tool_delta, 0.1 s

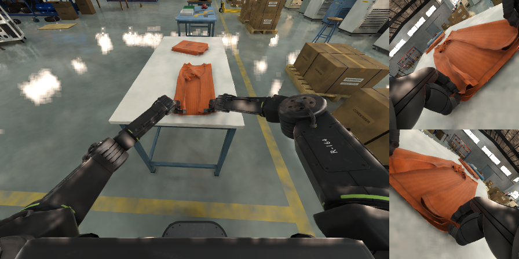R 101 526 582, -2 98 17, -14 -18 98, 0, tips 14 39 100, 17 51 104, 3 52 104, -10 49 103, -23 50 92. L -100 527 574, 2 98 17, -11 17 -98, 0, tips 15 -40 100, 17 -51 105, 3 -51 104, -11 -49 102, -23 -51 92. Base. Head 0 50. Camera 1360, 0 77 64, 100 0 0

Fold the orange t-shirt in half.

R500501501500500500501t503521488i499482493m501491497r500500500l500500500 L500498501500500500500t502480489i499517493m501507497r501502500l501502500 B500500500
